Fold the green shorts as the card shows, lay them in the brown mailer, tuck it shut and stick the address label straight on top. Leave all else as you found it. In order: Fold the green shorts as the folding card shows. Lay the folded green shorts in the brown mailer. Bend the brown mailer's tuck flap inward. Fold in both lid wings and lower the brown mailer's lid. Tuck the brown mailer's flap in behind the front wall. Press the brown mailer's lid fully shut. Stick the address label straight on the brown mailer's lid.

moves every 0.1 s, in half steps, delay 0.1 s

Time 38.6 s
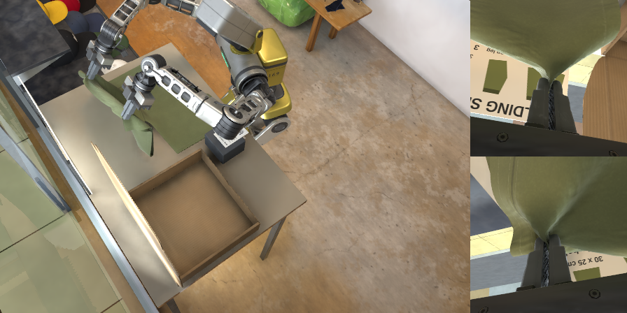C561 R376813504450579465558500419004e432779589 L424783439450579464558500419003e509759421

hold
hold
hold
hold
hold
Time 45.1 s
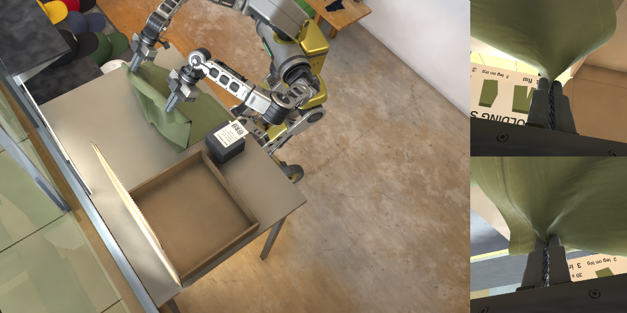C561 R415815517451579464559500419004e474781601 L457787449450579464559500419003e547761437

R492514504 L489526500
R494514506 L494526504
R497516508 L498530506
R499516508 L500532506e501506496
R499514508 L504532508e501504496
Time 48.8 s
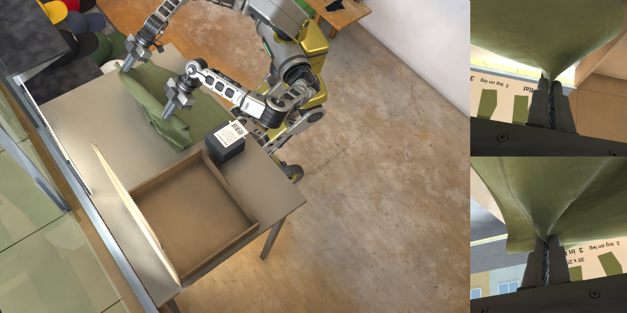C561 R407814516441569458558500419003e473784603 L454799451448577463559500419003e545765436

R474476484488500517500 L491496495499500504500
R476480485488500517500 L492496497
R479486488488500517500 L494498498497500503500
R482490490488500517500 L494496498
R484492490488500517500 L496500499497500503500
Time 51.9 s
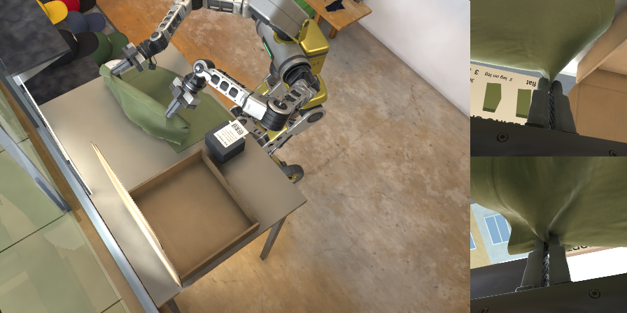C561 R398814511421523443558500419004e472801608 L458801454442570459558501419003e547765434

R517516517501500496500 L538518524
R517514517 L538518524
R517514517503502499500 L539520527
R517514519503502497500 L538522526
R517516519 L538524526
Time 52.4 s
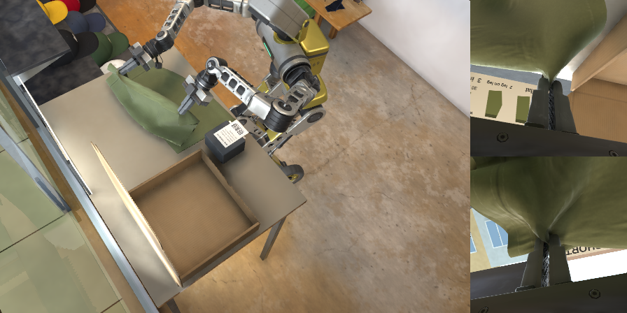C561 R404817515422525443559500419004e473802613 L468806462442570459558501419003e550765432

R517516519503502499500 L538524524499498497500e503492503
R517516519503502499500 L538526524
R516514521501502498490 L538528524
R516514521501502498500 L538530524
R516514521503502497500e507496522 L538532524
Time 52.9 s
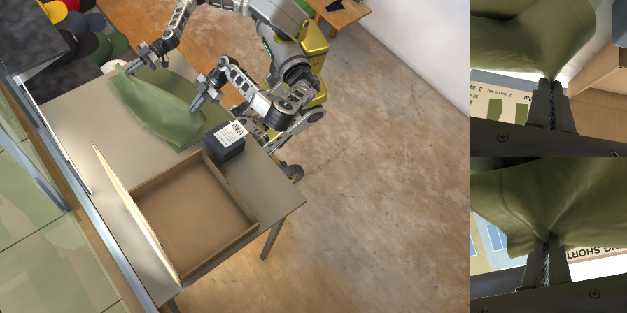C561 R409821519423528443559499419004e475804619 L478813469442570459559501419003e550765433

R516516521e507496517 L538532526
R514514522503504499500 L536532523
R510512520 L531530519
R507512517501504498500 L527528514
R504508514 L522520510
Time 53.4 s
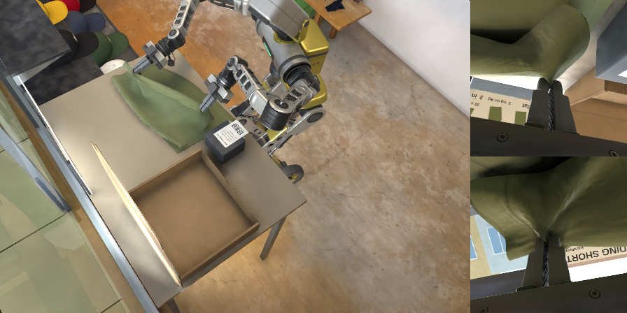C561 R415825523423530443559500420003e477804624 L486821475441570459558501419003e547765434

R500504513 L516514508
L511508504
hold
R492498506
hold
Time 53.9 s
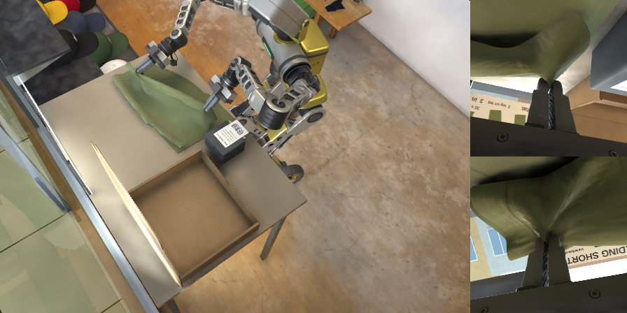C561 R417826524424531443560499420003e478805625 L489824477442570459558501419003e546766435

hold
R497500508 L510506501
R504502512 L515512505499500496500
R512504515 L524520511501500492500
R519506517e508514513 L531524513501500490500
R524508517e514550515 L535526516501500490500
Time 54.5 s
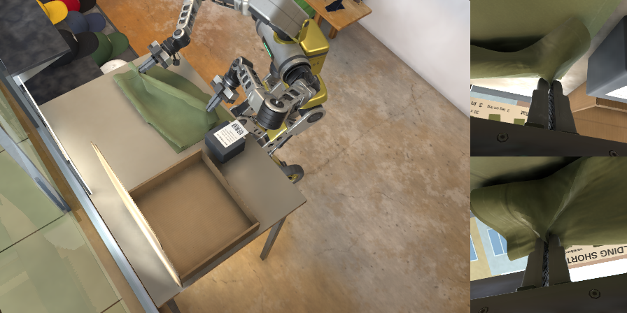C561 R420827526424531443559499420003e479805627 L492826479443572460558501419003e545766435

R522508516501504503500e520588509 L533526516503500492500
R518506515e525598502 L527522514503500492500
R516502510501504503500e527600490 L524518511
R512502508e537618473 L522518510500500494500
R507504515e544614467 L520516509500500494500
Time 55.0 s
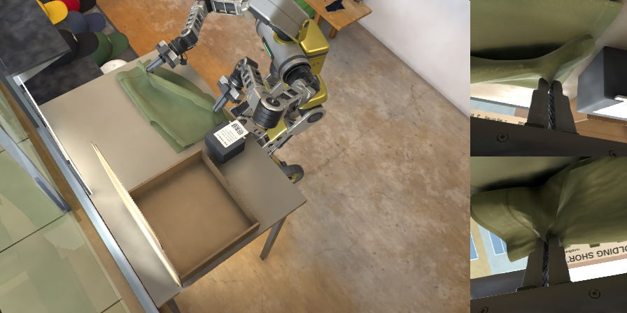C561 R427829528423531444559500419003e484825628 L499832483446575461558500419003e542767437

R502506518500506500500e536578475 L518514509500500494500
R500502513e521542484 L515510505
Re508518490
L506504500499500496500
hold
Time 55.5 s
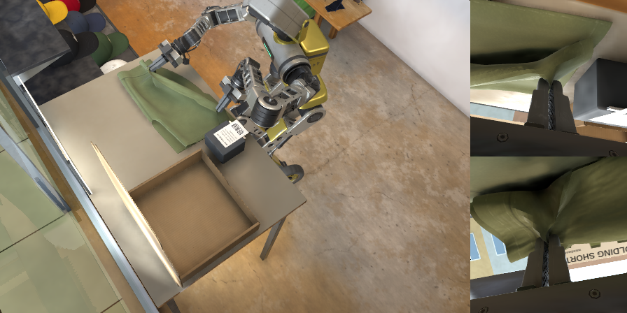C561 R429830530423531445558500419003e491843623 L501834484448576462558500419003e540767438

hold
R489498500 L499500496
R486496497 L493496491e509496493
R479494493 L484492484e515498488
R474492491 L479488480e521498484
R472492488 L474486476e521500482
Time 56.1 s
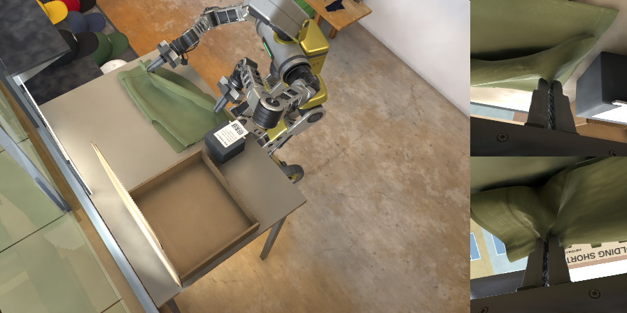C561 R427829529423531445558500419003e490843622 L498832482448576462558499419003e541767437

R472490488501502503500 L473484476e519502483
R472490488 L473484476501500498500e518502485
R473492486 L472486477e517502487
R473492486 L472486477e514502490
R475492487 L474486478
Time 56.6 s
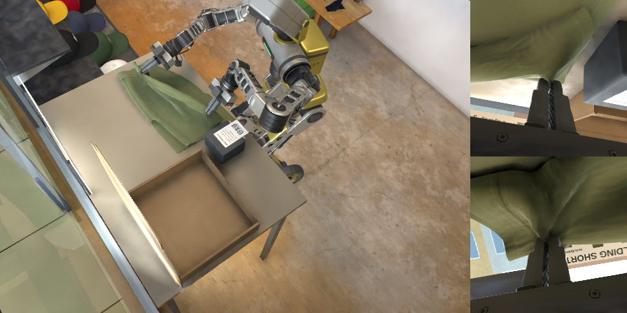C561 R421827525423531445558501419003e487841617 L491828476448577463558500419003e546768433

R478492490 L479486482
R485496495 L487492489
R490498499 L494496494499502497500
R494498500
L501500498501500498500
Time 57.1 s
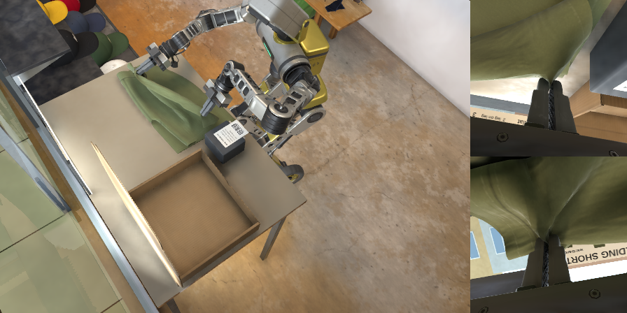C561 R418826523422531445558501419003e485840613 L486826473448577463558499419003e548768432

hold
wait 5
R495496502 L499494497
R494494500499502502500 L497488497498500499500
R492490499 L494480494
R492488499 L490472492497500501500
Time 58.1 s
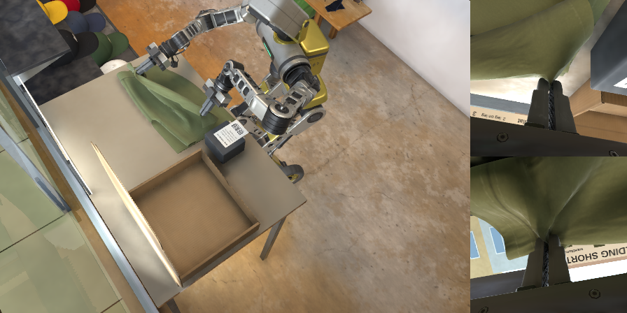C561 R418826522422531445558501419003e485840613 L486824473448577463558500419003e549768432

R491484497497502501500 L485464488
R487482493 L482458485497500501500
R487480493499500504500 L480454484497500503500
R487480493499500504500 L478454484497500503500e511484504
R486480493 L476456483497500503500e509484505
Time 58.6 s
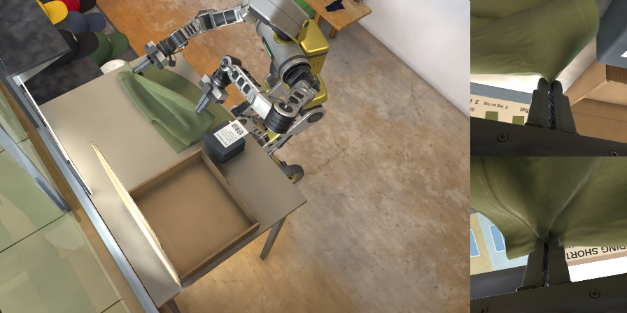C561 R416822521422529445558501419003e483838611 L482815470447575461558500419003e551766432

R486480491497502501500 L476458483497500503500
R486484491497502501500 L476462483
R486484493497500503500 L476462483497500503500
R486484491 L474464483
R486486491 L473468480499500504500
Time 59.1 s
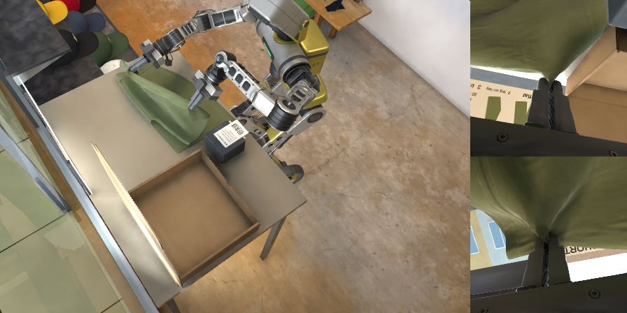C561 R412817519422527444558500419003e481836608 L475804465444573460559500419003e552763433

R486486491499502502500 L473472480
R484488490 L473472480497500501500
R482490490 L469474479497500501500
R481488489 L466476475
R479488486 L463476472e493494508
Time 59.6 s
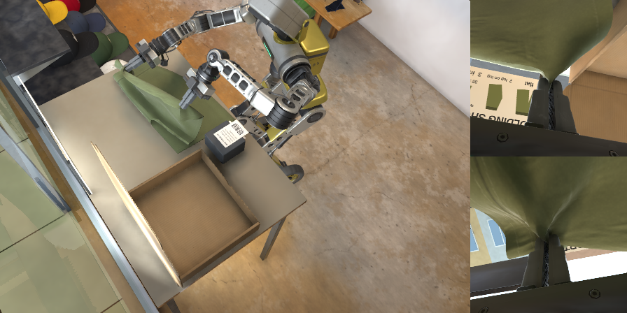C561 R408814516421525444558500418003e479834604 L468796460443571458559500419003e551762433

R479490486 L461476472
R477490486 L459476471
R477492486 L459480471
R479492486e491480488 L461482472
R481492487e490476492 L464482475
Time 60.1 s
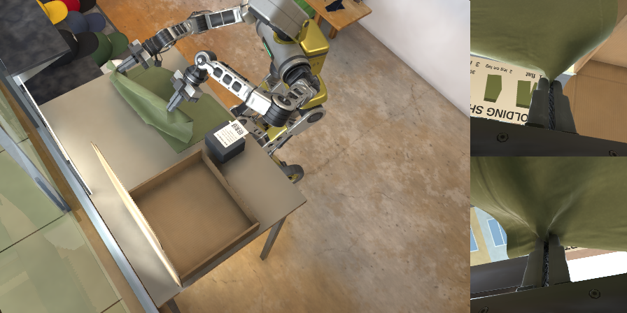C561 R402811512421525444558500418003e477830599 L458791453443571458559500419003e548762436

R482492490 L469486479
R486496493 L475488481
R489498496 L482492485
L488496492
R498500499 L493502495
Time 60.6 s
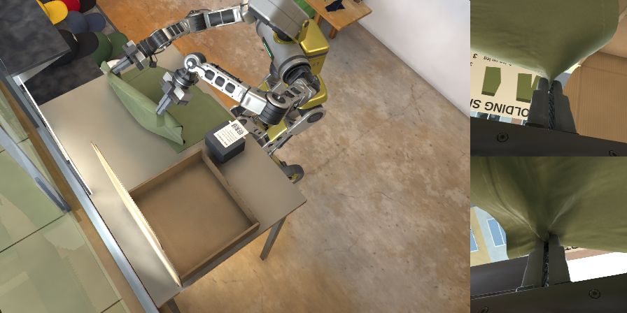C561 R398810510421525444558500418003e475826597 L450787447443571458559500419003e544763438

R497502501 L497508497
R499506502 L499516497
R501510504 L500520500
R501510504 L500526500
R502510505 L501528498
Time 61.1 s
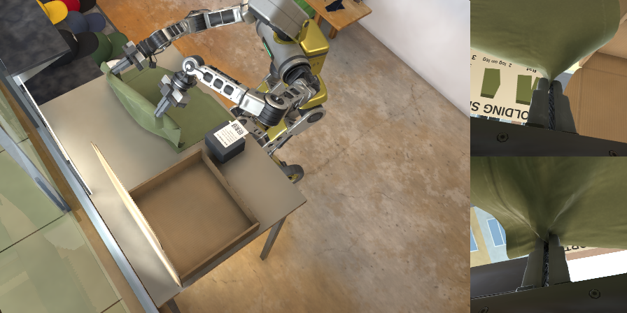C561 R398811510421525444558500418003e475826597 L449790447443571458559500419003e544764437

R503512503 L501528498e501504496
R502510505 L500524500
R502506505 L500516500
R503504503 L500512500
L500506500
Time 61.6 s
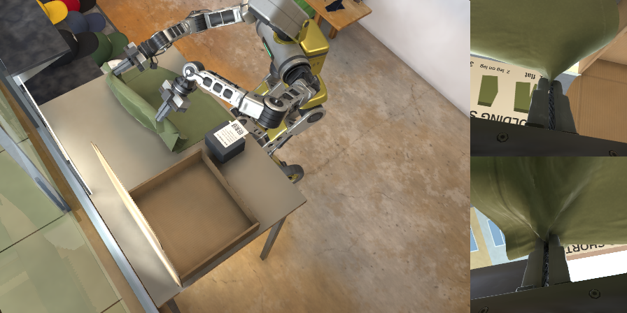C561 R399813511421525444558500418003e476828599 L449797447443571458559500419003e544766436

hold
hold
hold
hold
hold
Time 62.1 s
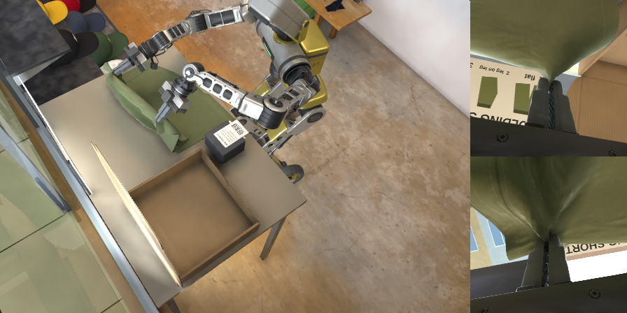C561 R399814511421525444558500418003e476828599 L449798447443571458559500419003e544766436

hold
hold
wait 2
L500498500
R500496500 L498492499
R500492500 L498482499
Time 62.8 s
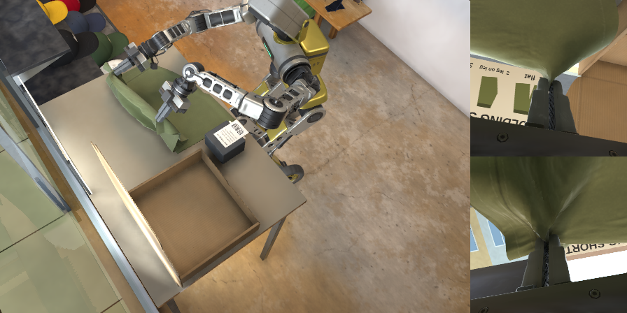C561 R399814511421525444558500418003e476828599 L449798446443571458559500419003e544766436

R501488498 L496468499
R501484498 L494460498
R501482498 L492456497
R501480498500498500500 L492456499500502500500
R501480498 L492454497
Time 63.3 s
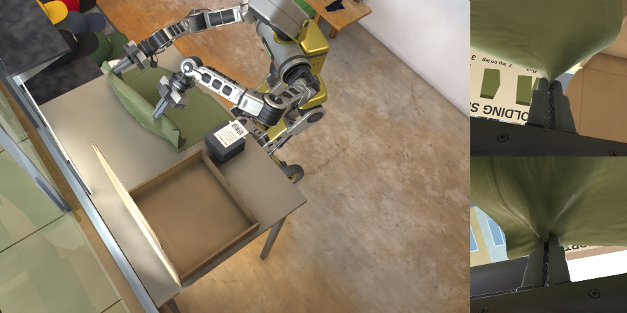C561 R399810510421525444558500418003e475826598 L448789446443571458559500419003e543764438

R500482500 L494456498e496480518
R501486498 L494466498
R500490500 L496476499
Re496488505 L498488499
hold
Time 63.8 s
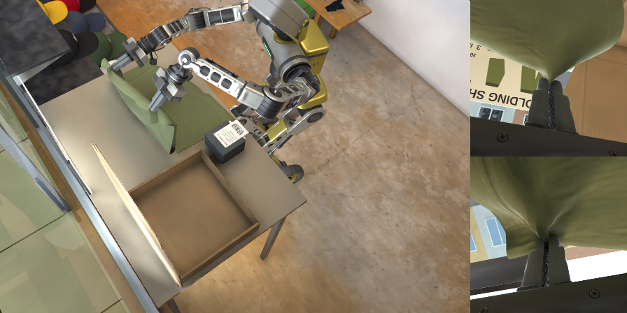C561 R399806510422525443559500419003e474824598 L446780446443571459558500419003e541760442

R500498500
R501500498501500498500
hold
R500500500
hold
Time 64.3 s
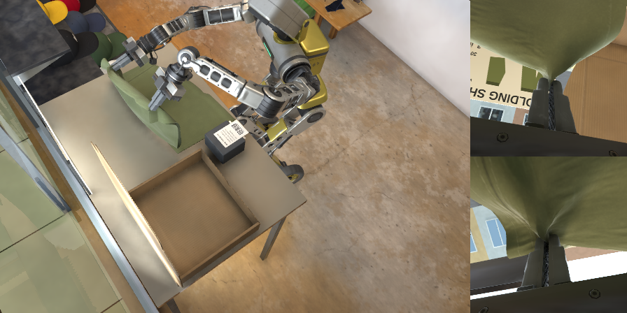C561 R399806510422526444558500419003e474822598 L446779446443571459558500419003e541760442

hold
hold
hold
hold
hold
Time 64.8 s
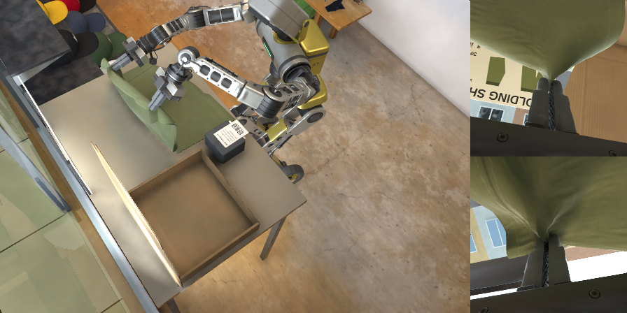C561 R399806510422526443558500419003e474822598 L446779446443571459558500419003e541760442

hold
R500502500 L502502501
R500506500 L503508499
R500508500 L503516499
R499510502 L506524502
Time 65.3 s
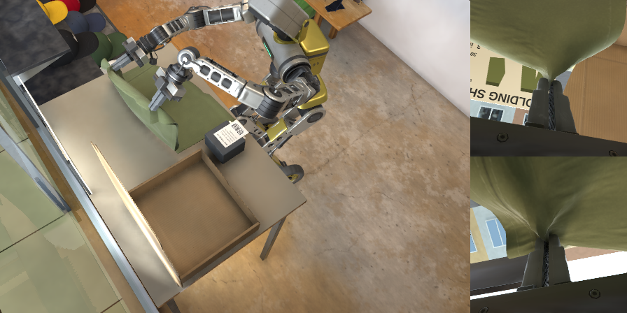C561 R399806510422526443559500419003e474822598 L446780446443571459558500419003e542760442

R501514503 L509530505
R504516501 L511532506
R504516501 L513534505
R503516503 L514536507500500500500
R504516506 L516534510
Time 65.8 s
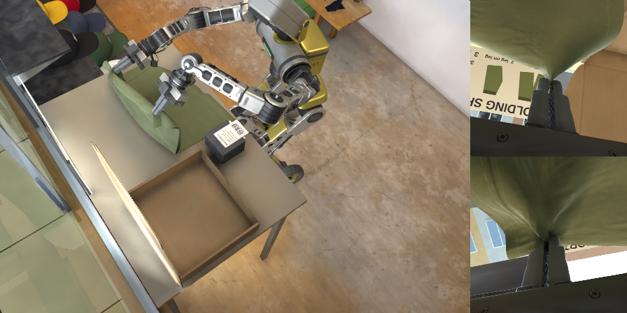C561 R400810510422526444559500419003e475825599 L448788447443571459558500419003e543763438

R504514506 L517532512
R507512505 L521532514500498500500e512500491
R509514505 L524530515
R511514510 L527528520
R513512511 L529528521
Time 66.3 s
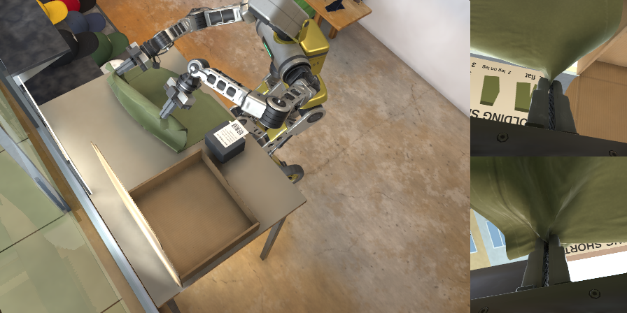C561 R401814511422526444558500419003e476827602 L453797450443570458559500419003e546765435

R515512512 L531528521
R515512512 L533528522
R517510512 L534528523
R517512512 L534526523
R515512512 L534526525
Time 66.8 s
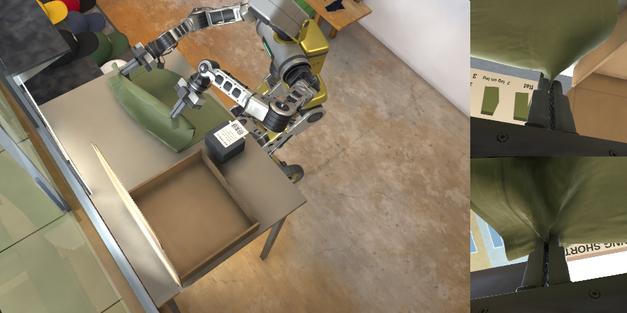C561 R406817515422526443559500419003e478830606 L462804456442570458559500419003e549766432

R513512511 L532528524e507498498
R513514511 L533528522
R515512512 L533526522
R515512512 L533526522
R515514512e511516510 L534528525
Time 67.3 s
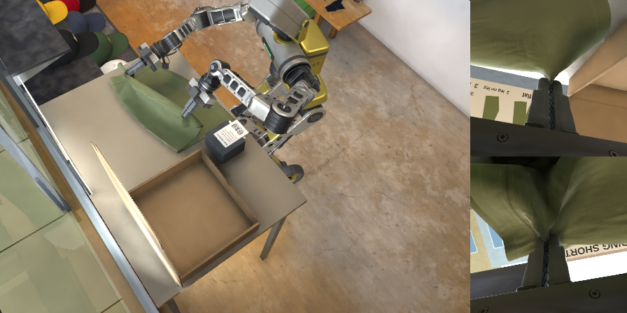C561 R410821518422526443559500419003e480833610 L471812462442570458559500419003e550767431

R515514512 L534528525
R515512512 L534528525
R515512512 L536526523
R516512510 L534524523
R512510508e517528500 L529522521e494496506
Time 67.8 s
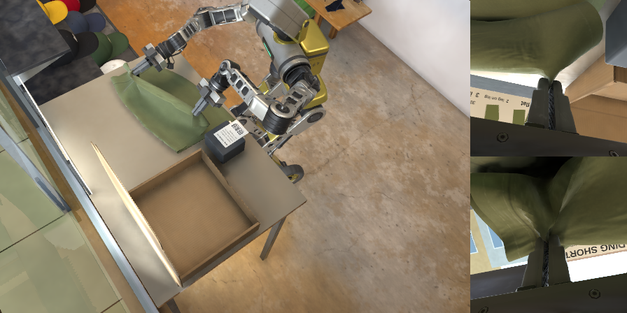C561 R415824520422526443559500419003e483836614 L480819469442570458559501419003e549768431

R507508509e524544485 L524518517e494494506
R504506508e522538485 L519512513
R500502506e515524488 L514510509
R499502504e506514494
Re501506496 L504502499
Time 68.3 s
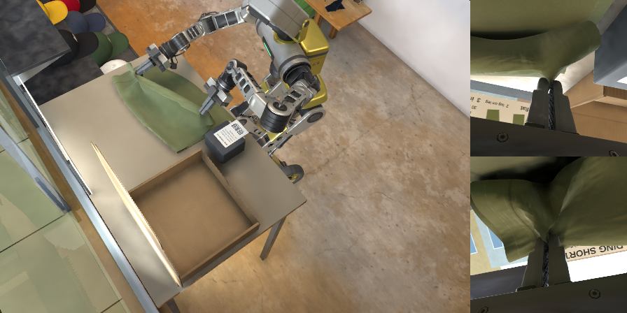C561 R417826522422526443559500419003e488844612 L485823473442570459559501419003e547767433

hold
hold
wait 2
R499500504 L506502502
R502502507501502498500 L509508503
R507506509503502497500 L514514507
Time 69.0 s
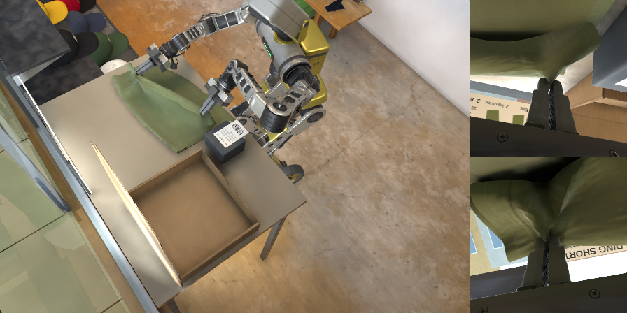C561 R418827522422526443559500419003e488845612 L486824474442570459559501419003e547767433

R511506510 L520518509499500497500
R513508511503502497500 L523520512
R512508513504502495524 L525520513499502496524
R511506512 L521516512
R511504506501502498521 L514510509500500500520
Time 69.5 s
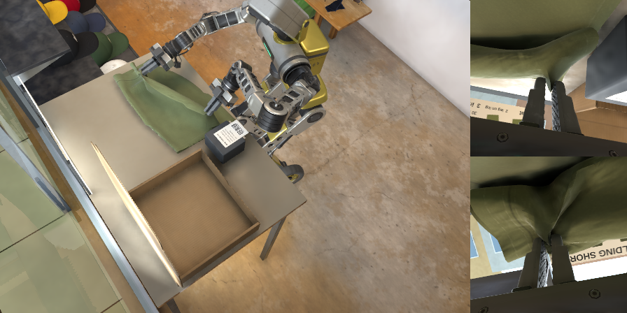C561 R421828525423530444559500419024e489845615 L491829477443571459558500419024e545768434

R508502503500500500500 L507506505
R506500502 L505504504
R507500505 L505502504501500498500
R509500505503500497500 L506500506501500496500
R514496509507500492500 L510498508505500493500
